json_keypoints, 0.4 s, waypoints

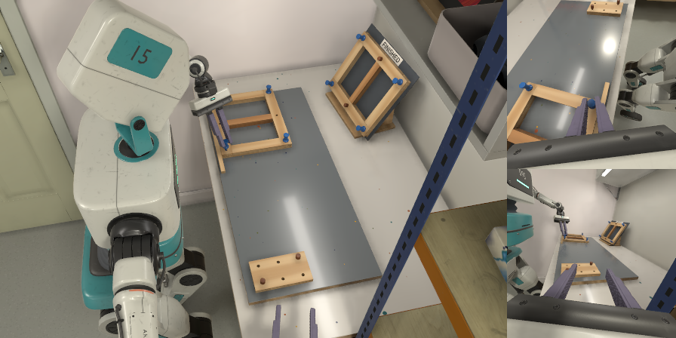R 389 -323 128, 25 95 -21, 97 -25 0, 70. L 297 313 78, 24 -48 -84, -90 -44 0, 18. Base. Camera 213 -773 1230, 10 63 -77, 99 -16 0
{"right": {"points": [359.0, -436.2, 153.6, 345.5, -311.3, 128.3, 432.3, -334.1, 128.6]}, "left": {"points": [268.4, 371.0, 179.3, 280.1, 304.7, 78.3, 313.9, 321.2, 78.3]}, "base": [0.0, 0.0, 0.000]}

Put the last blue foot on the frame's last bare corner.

{"right": {"points": [359.1, -436.0, 153.5, 345.6, -311.1, 128.2, 432.4, -334.0, 128.5]}, "left": {"points": [268.0, 370.9, 161.1, 287.2, 309.1, 59.5, 305.1, 317.9, 59.5]}, "base": [0.1, 0.0, 0.000]}
